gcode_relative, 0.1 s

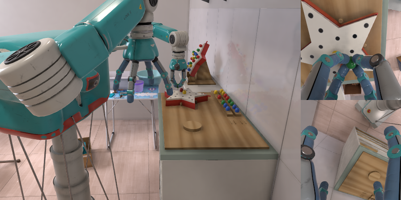R 393 -145 247, 0 0 -100, 1 100 0, 126, tips 0 -73 123, 72 0 123, 0 72 123, -72 0 123. L 368 395 95, 0 0 -100, -59 -81 0, 12, tips 0 12 123, 12 0 122, 0 -13 123, -13 0 122. Base. Camera 603 -685 436, -31 88 -36, 95 32 -2

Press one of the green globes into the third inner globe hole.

T2 G91 G1 X-0.5 Y0.2 Z0.0 A0.0 B0.0 C0.0 S0.0
